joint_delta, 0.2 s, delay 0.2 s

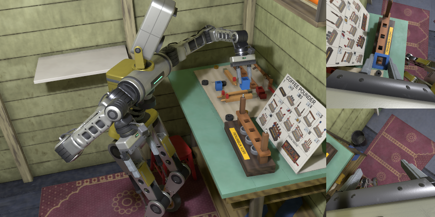R joints 146 98 -103 112 -88 108 -165, 336 -471 362, 42 0 -91, 0 -100 0, 110. L joints 100 75 -81 112 -73 77 -14, 433 264 300, 30 -40 -86, -80 -60 0, 37. Torso joints 404. Base. Camera 854 -1163 1162, -44 70 -57, 87 49 -7

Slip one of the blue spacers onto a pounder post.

L476499491521478466518463
